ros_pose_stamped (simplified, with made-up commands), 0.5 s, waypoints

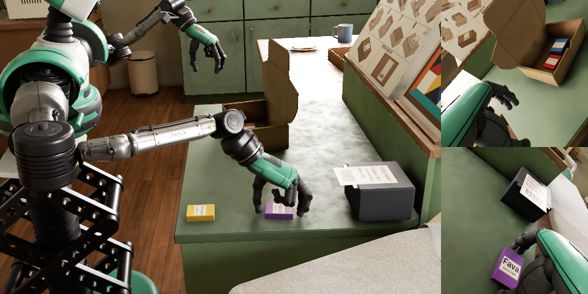R 537 -401 16, 0 0 -100, 97 -22 0, 70, tips 15 5 125, 23 90 126, 6 89 125, -10 40 65, -21 39 59. L 454 247 147, 0 0 -100, -90 44 0, 57, tips 15 -11 125, 24 -83 126, 6 -83 125, -10 -40 66, -21 -39 60. Base. Camera 336 -1266 567, 9 90 -42, 99 -12 -5
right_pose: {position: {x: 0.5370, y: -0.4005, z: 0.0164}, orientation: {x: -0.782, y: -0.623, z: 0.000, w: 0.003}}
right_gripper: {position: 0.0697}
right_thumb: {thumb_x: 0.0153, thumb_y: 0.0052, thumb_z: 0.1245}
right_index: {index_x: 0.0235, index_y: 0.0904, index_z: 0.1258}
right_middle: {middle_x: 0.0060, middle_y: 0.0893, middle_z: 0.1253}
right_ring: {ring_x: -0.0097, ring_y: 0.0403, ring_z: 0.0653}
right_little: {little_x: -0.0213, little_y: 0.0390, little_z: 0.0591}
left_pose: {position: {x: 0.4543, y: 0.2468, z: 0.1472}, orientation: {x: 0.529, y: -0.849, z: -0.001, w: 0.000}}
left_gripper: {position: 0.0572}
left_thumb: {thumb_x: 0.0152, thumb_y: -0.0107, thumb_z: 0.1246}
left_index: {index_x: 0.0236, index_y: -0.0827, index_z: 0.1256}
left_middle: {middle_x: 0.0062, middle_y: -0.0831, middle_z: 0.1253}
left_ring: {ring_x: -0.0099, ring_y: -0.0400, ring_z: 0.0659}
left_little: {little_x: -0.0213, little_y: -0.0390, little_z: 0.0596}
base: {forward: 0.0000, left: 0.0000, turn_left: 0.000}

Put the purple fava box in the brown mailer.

right_pose: {position: {x: 0.5371, y: -0.4005, z: 0.0167}, orientation: {x: -0.782, y: -0.623, z: 0.000, w: 0.003}}
right_gripper: {position: 0.0411}
right_thumb: {thumb_x: 0.0145, thumb_y: 0.0114, thumb_z: 0.1246}
right_index: {index_x: 0.0235, index_y: 0.0854, index_z: 0.1258}
right_middle: {middle_x: 0.0060, middle_y: 0.0799, middle_z: 0.1254}
right_ring: {ring_x: -0.0097, ring_y: 0.0403, ring_z: 0.0663}
right_little: {little_x: -0.0213, little_y: 0.0390, little_z: 0.0601}
left_pose: {position: {x: 0.4544, y: 0.2469, z: 0.1471}, orientation: {x: 0.529, y: -0.849, z: -0.001, w: 0.000}}
left_thumb: {thumb_x: 0.0153, thumb_y: -0.0105, thumb_z: 0.1246}
left_index: {index_x: 0.0243, index_y: -0.0832, index_z: 0.1255}
left_middle: {middle_x: 0.0061, middle_y: -0.0826, middle_z: 0.1258}
left_ring: {ring_x: -0.0100, ring_y: -0.0400, ring_z: 0.0653}
left_little: {little_x: -0.0210, little_y: -0.0390, little_z: 0.0597}
base: {forward: 0.0000, left: -0.0001, turn_left: 0.000}
